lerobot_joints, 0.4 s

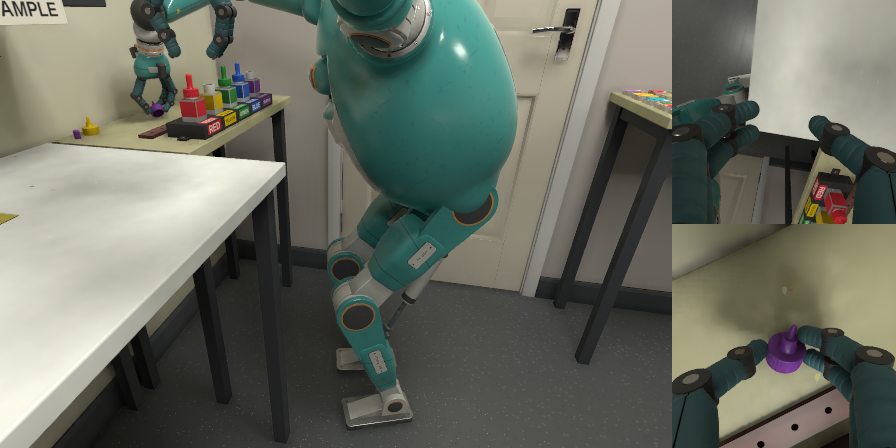R joints 123 65 -98 98 -97 81 11, 588 -249 835, 20 -28 -94, -65 -75 9, 26, tips 0 -22 145, 12 19 146, -12 24 147. L joints 131 95 -68 129 -57 101 58, 355 249 1016, 0 0 -100, 98 -17 0, 42, tips 0 30 146, 12 -29 147, -12 -29 146. Torso joints 365. Base. Camera 217 886 1056, -9 -88 -46, -100 10 1
{"right_j1.pos": 123.2, "right_j2.pos": 64.8, "right_j3.pos": -98.3, "right_j4.pos": 97.6, "right_j5.pos": -96.9, "right_j6.pos": 80.9, "right_j7.pos": 10.6, "right_grip.pos": 21, "right_thumb_x.pos": 0.0, "right_thumb_y.pos": -22.1, "right_thumb_z.pos": 145.3, "right_index_x.pos": 11.5, "right_index_y.pos": 19.3, "right_index_z.pos": 146.4, "right_middle_x.pos": -11.5, "right_middle_y.pos": 23.6, "right_middle_z.pos": 146.8, "left_j1.pos": 130.9, "left_j2.pos": 95.1, "left_j3.pos": -68.3, "left_j4.pos": 129.1, "left_j5.pos": -57.2, "left_j6.pos": 100.6, "left_j7.pos": 57.6, "left_grip.pos": 34, "left_thumb_x.pos": 0.0, "left_thumb_y.pos": 30.3, "left_thumb_z.pos": 145.9, "left_index_x.pos": 11.5, "left_index_y.pos": -28.8, "left_index_z.pos": 146.7, "left_middle_x.pos": -11.5, "left_middle_y.pos": -29.4, "left_middle_z.pos": 146.4, "t1.pos": 365.0, "forward.pos": 0.0, "left.pos": 0.0, "turn_left.pos": 0.0}

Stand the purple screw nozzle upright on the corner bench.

{"right_j1.pos": 125.4, "right_j2.pos": 62.0, "right_j3.pos": -104.3, "right_j4.pos": 103.5, "right_j5.pos": -109.7, "right_j6.pos": 85.3, "right_j7.pos": 21.5, "right_grip.pos": 19, "right_thumb_x.pos": 0.0, "right_thumb_y.pos": -20.9, "right_thumb_z.pos": 145.3, "right_index_x.pos": 11.5, "right_index_y.pos": 20.1, "right_index_z.pos": 146.0, "right_middle_x.pos": -11.5, "right_middle_y.pos": 20.6, "right_middle_z.pos": 145.8, "left_j1.pos": 130.8, "left_j2.pos": 95.1, "left_j3.pos": -68.3, "left_j4.pos": 129.1, "left_j5.pos": -57.2, "left_j6.pos": 100.5, "left_j7.pos": 57.5, "left_grip.pos": 34, "left_thumb_x.pos": 0.0, "left_thumb_y.pos": 30.4, "left_thumb_z.pos": 145.9, "left_index_x.pos": 11.5, "left_index_y.pos": -29.5, "left_index_z.pos": 146.7, "left_middle_x.pos": -11.5, "left_middle_y.pos": -29.5, "left_middle_z.pos": 146.3, "t1.pos": 365.1, "forward.pos": -0.2, "left.pos": 0.0, "turn_left.pos": 0.0}
